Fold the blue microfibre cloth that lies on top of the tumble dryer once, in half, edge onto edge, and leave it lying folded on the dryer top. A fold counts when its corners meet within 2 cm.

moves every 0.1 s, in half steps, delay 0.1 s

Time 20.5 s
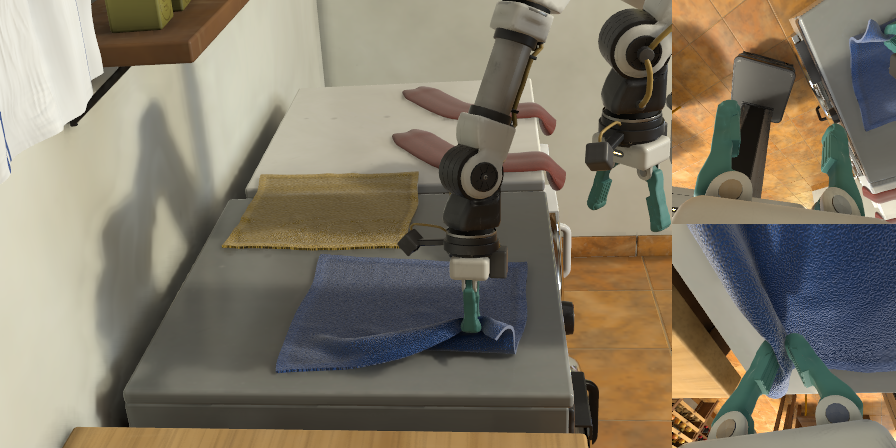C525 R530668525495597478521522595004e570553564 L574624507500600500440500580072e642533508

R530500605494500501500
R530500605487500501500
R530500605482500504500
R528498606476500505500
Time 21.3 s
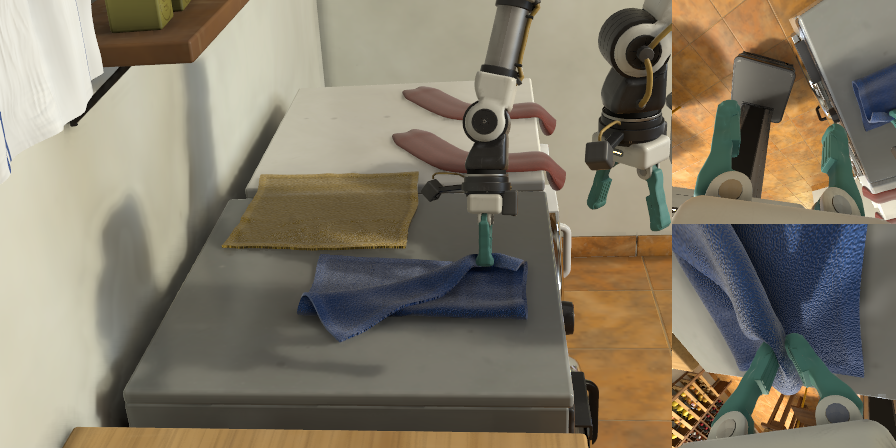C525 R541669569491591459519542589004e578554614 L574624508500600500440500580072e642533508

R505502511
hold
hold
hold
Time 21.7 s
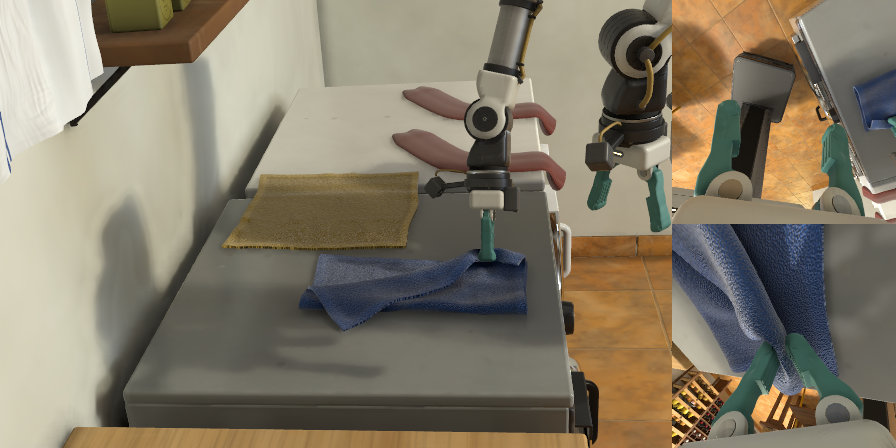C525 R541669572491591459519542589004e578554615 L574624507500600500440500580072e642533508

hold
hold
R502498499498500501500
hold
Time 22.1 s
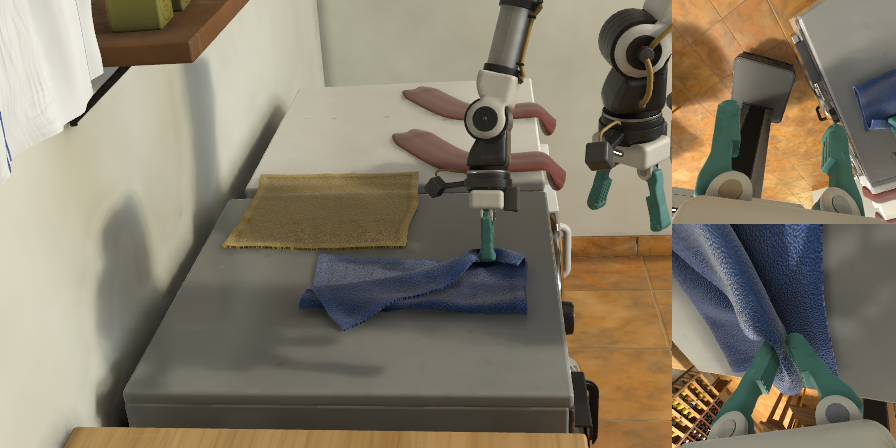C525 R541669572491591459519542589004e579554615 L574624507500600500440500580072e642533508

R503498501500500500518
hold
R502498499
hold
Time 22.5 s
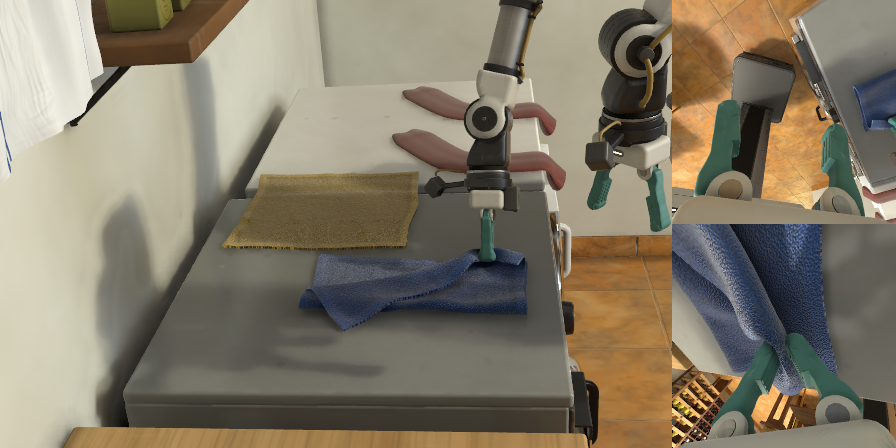C525 R541669572491591459519542589004e579554615 L574624507500600500440500580072e642533508

hold
hold
R503498501500500500524
R504492505508500498500
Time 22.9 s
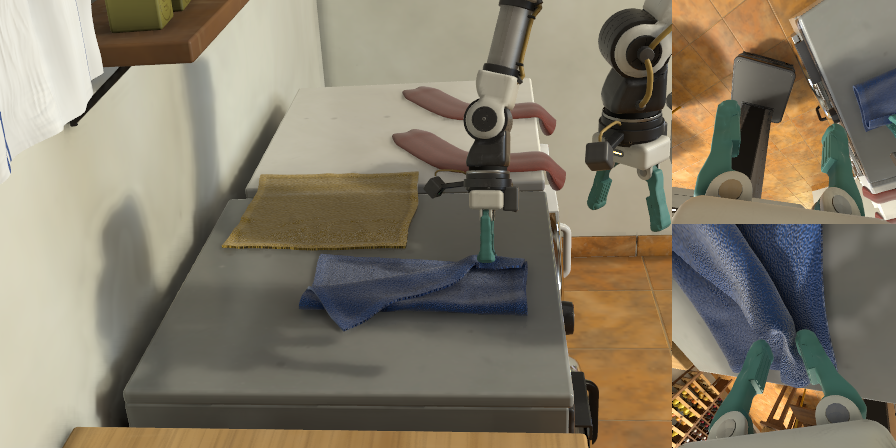C525 R541669572491591459519542589026e578554615 L574624507500600500440500580072e642533508

R506484513521500497512
R507466514531500494500
R505448511534500493483
R484446494529498495500e512450413
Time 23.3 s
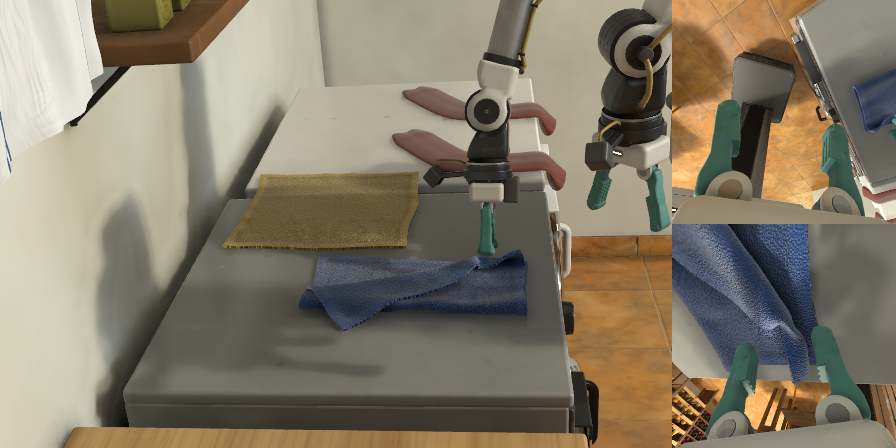C525 R542665574494596473520528594048e578548606 L574624507500600500440500580072e642533508

R456462472520492500500
R428476454512486503500
R410480445511484506500
R404480441511482506500
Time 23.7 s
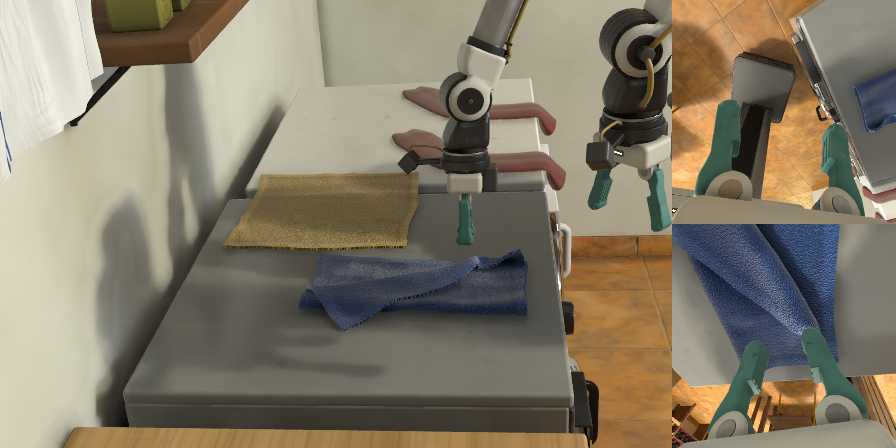C525 R531658568495599485514515598031e578542591 L574624507500600500440500580072e642533508

R404480437511482506500
R402484438511482506500
R403490440512482507500
R402500438512482507500
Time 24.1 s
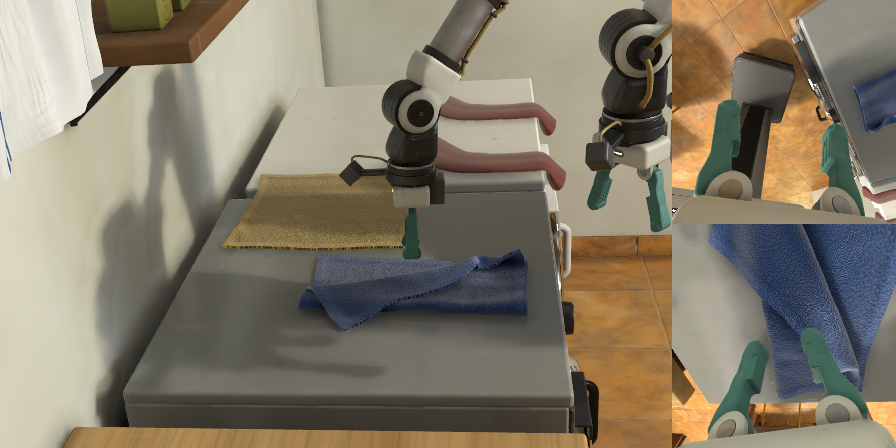C525 R508655554493600494499506600031e568552577 L574624507500600500440500580072e642533508

R402510438512480507500
R418522448510482506500
R441532464507488506500
R466526480504492505500
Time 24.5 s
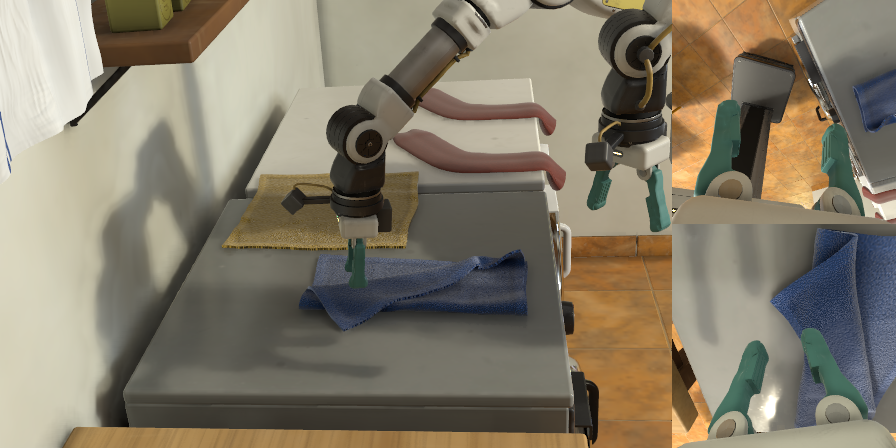C525 R492658543491600500488499599031e562565569 L573624507500600500440500580072e642533508

R488512493
hold
hold
hold
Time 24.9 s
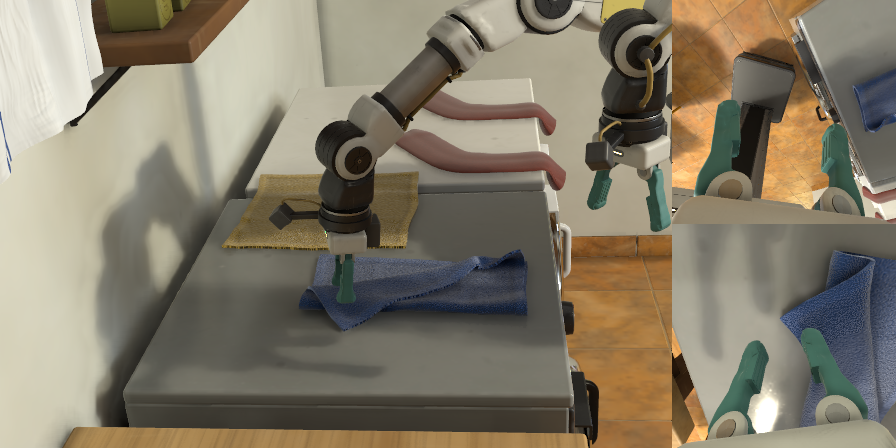C525 R489661542490599501486498599031e560573567 L574624507500600500440500580072e642533508

R500526500501500502500
R497550499
R500560500
R500554500
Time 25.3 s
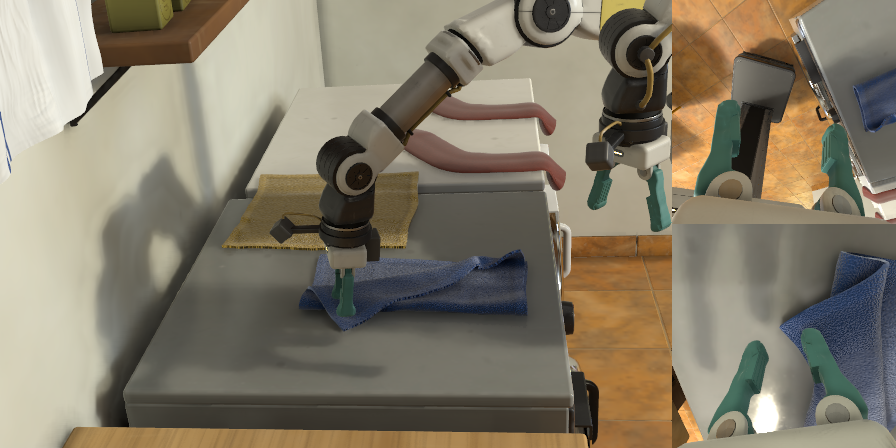C525 R488668542489599501486497599031e559577566 L574624507500600500440500580072e642533508

R503540501
R504524500501500502491
R504510503
R503504505500500500480
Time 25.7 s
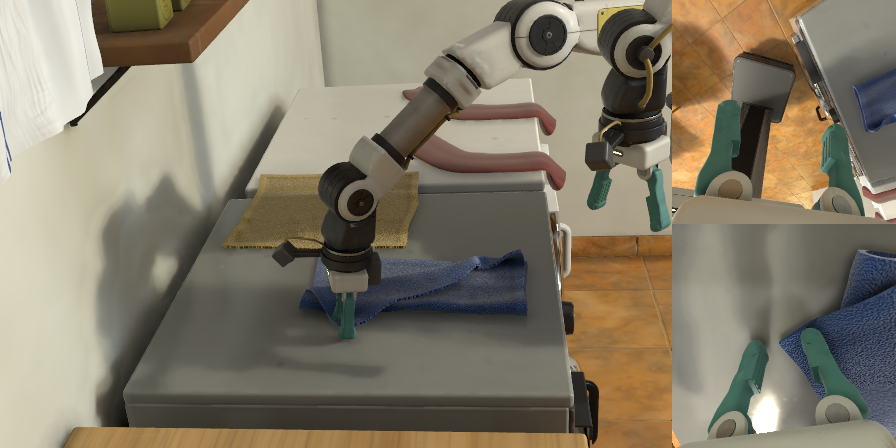C525 R488675542489599502486497599031e558584565 L574624507500600500440500580072e642533508

R502504508
R502502508497500499481
R502502508
R503500505500500500500
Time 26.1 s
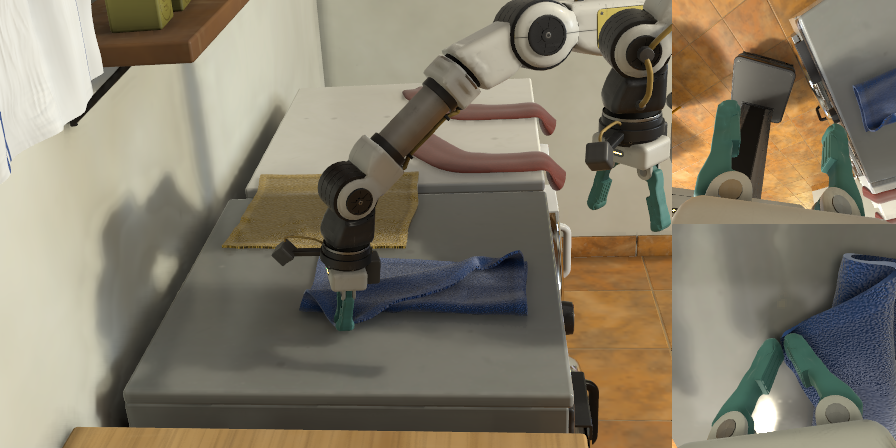C525 R488675543489599501486497599002e558584566 L574624507500600500440500580072e642533508

hold
hold
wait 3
R502482504493500499500
R501464506488500499500
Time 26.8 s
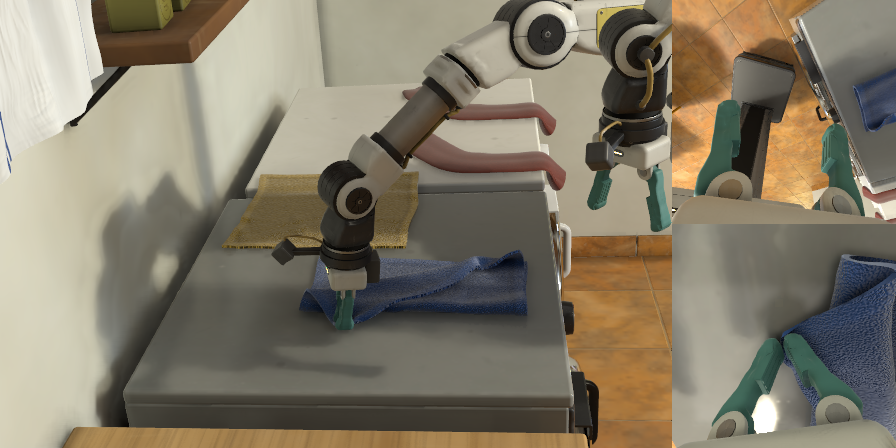C525 R488675544489599501486498599002e558584566 L574624507500600500440500580072e642533508

R499452516484500499500
R500452524481500498500
R501456535479500499500
R499464545480500500500e503478563
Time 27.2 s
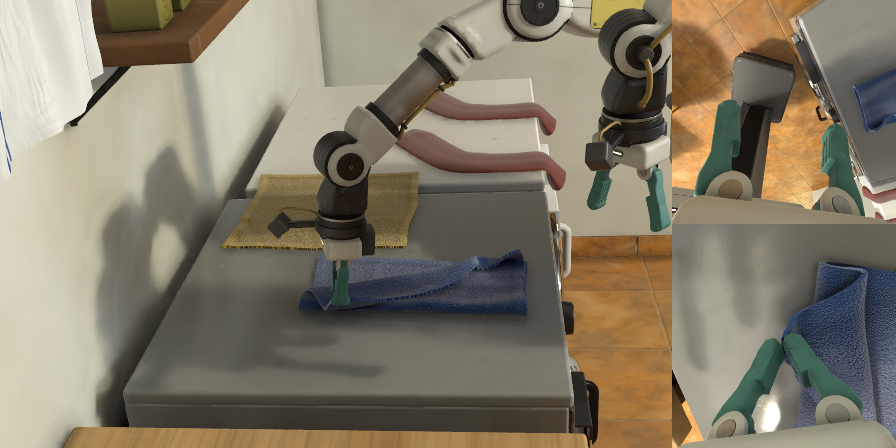C525 R487666548490599489486509599002e558577573 L574624507500600500440500580072e642533508

R495474560482500504500e503486567
R492480572486502507500e507488567
R493488585489502510500
R493496594489502510500
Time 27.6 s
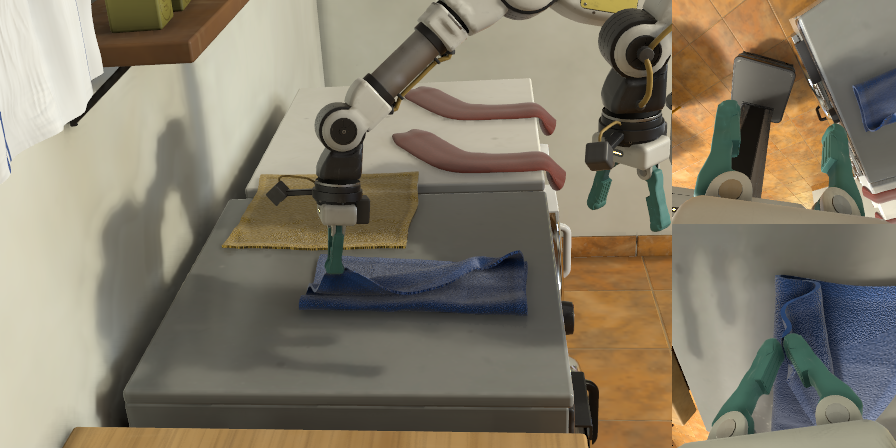C525 R485662561486597478486520597002e559572586 L574624507500600500440500580072e642533508

R493506598482502509500
R490514602476504509500
R490524602471504509500
R491530597471504509500
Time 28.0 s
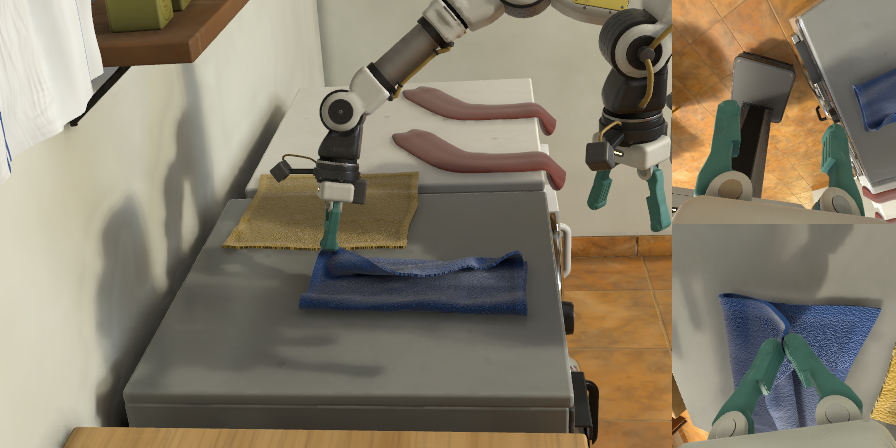C525 R483664581480592466486532594002e561575602 L574624507500600500440500580072e642533508

R494528580481504507500
R497520559492504506500
R499510531
R502502510
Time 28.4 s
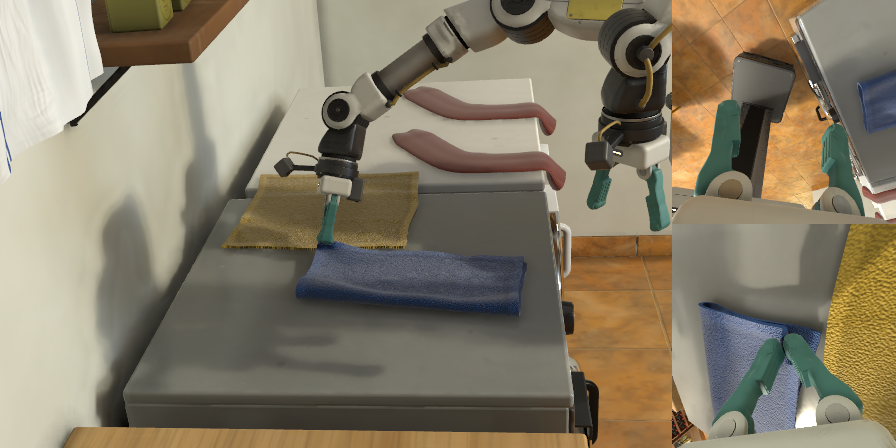C525 R481669596475586455487542590002e564587612 L574624507500600500440500580072e642533508

hold
hold
hold
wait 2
R504496498
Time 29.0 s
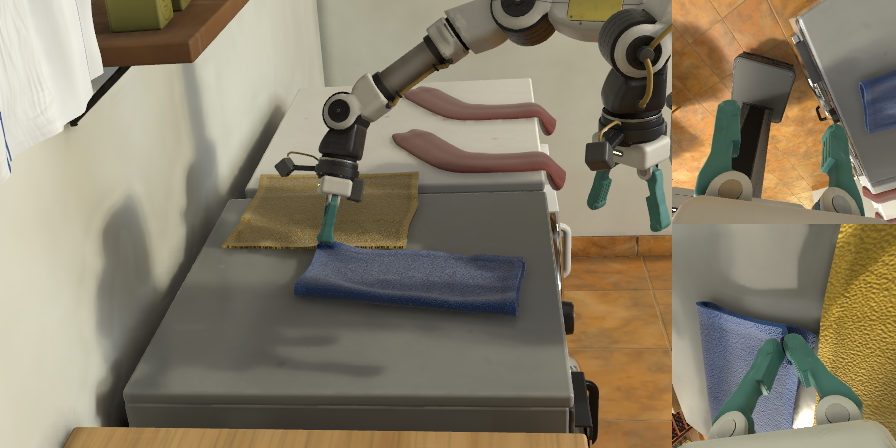C525 R481670597475586456487542590002e564588613 L574624507500600500440500580072e642533508

hold
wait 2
R506494513
R508492523
R508494521
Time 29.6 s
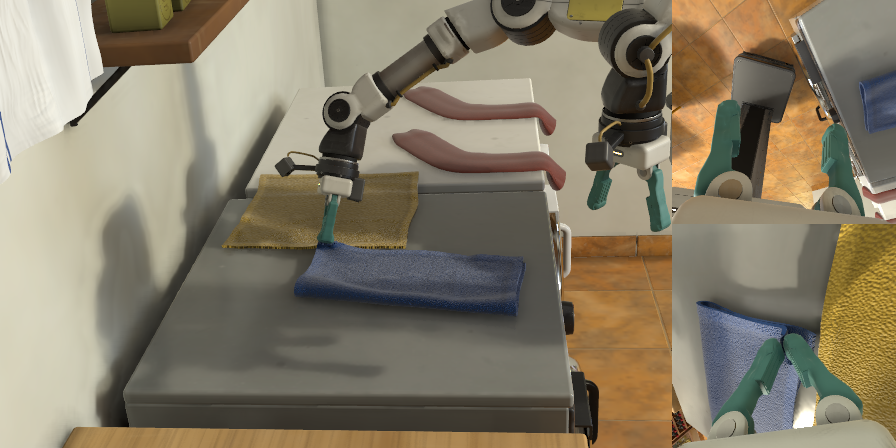C525 R481669598475586456487542590002e564588613 L574624507500600500440500580072e642533508

R507500510500500500521
hold
hold
hold
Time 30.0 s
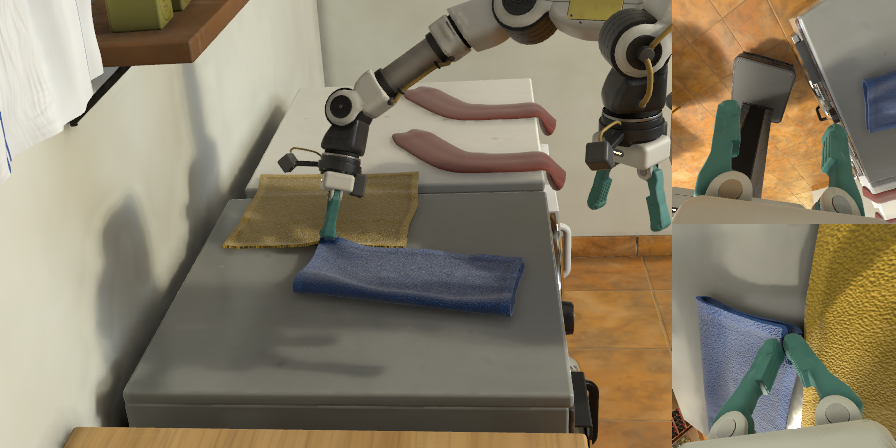C525 R482669601475586456487542590014e565588614 L574624507500600500440500580072e642533508

hold
hold
R503496501503500501523
R502488508514500502500
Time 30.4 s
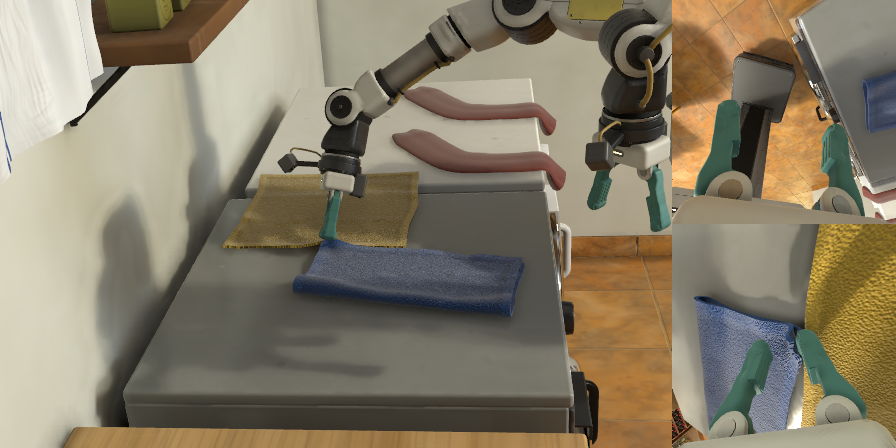C525 R482669601475586456487542590027e565588614 L574624507500600500440500580072e642533508

R501478515526500503511
R501458513531500505500
R502438508534500506524
R505420496536500505500
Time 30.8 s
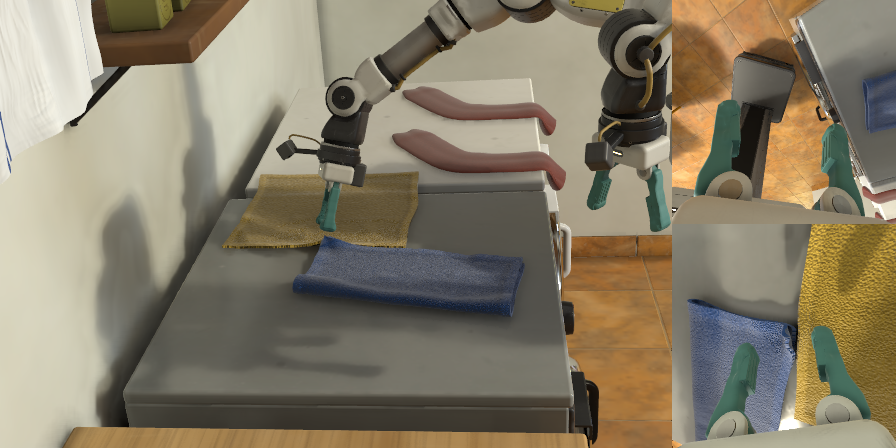C525 R482664603472592472486525596052e565580612 L574624507500600500440500580072e642533508

R506410484533500504500
R508412474528500502500
R508422470523500502500
R505444473
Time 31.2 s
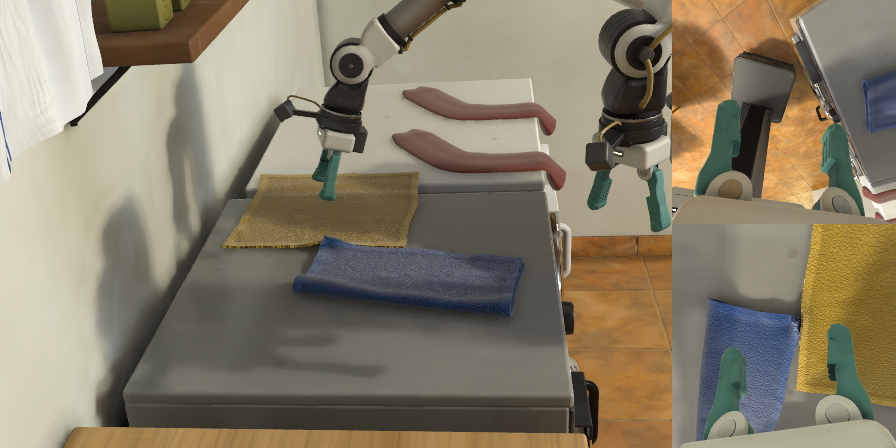C525 R482647600469595492485503599072e567561603 L574624507500600500440500580072e642533508

R504464480
R505482491
hold
hold
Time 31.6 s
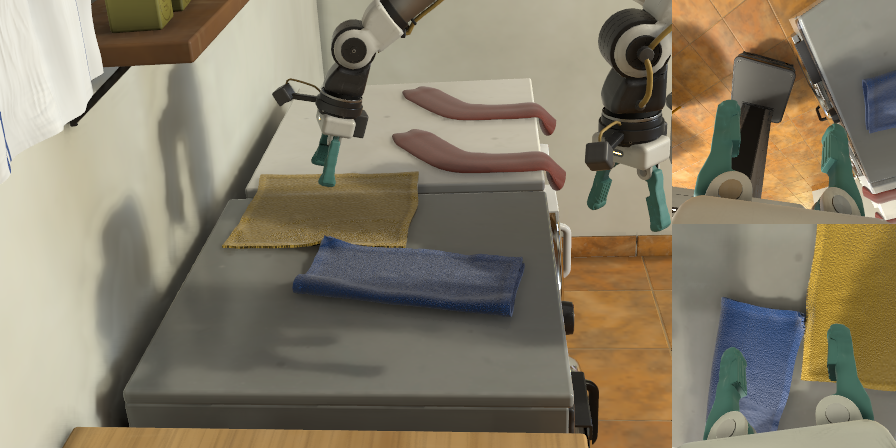C525 R483641597469595496486500599072e569555598 L574624507500600500440500580072e642533508

hold
hold
hold
R502498499
